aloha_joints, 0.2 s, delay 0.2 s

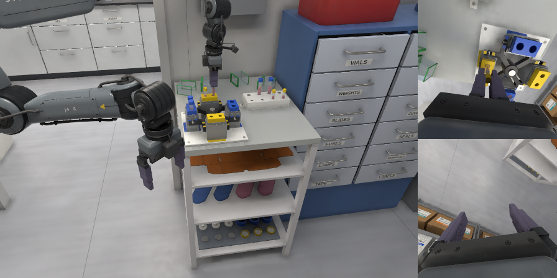R joints 20 -7 -42 82 36 -104 6, 463 14 176, 0 0 -100, 0 100 0, 94. L joints 23 101 -78 117 -36 -11 -28, 187 518 164, -1 -1 -100, 78 -63 0, 15. Torso joints 653. Base. Camera 915 -310 679, -54 60 -59, 74 67 -1
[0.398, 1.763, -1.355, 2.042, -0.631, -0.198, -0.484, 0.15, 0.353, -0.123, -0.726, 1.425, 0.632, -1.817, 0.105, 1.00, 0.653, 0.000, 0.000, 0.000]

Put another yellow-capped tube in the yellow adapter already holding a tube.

[0.373, 1.682, -1.372, 1.965, -0.602, -0.216, -0.505, 0.29, 0.353, -0.123, -0.726, 1.425, 0.632, -1.817, 0.105, 1.00, 0.653, 0.000, 0.000, 0.000]
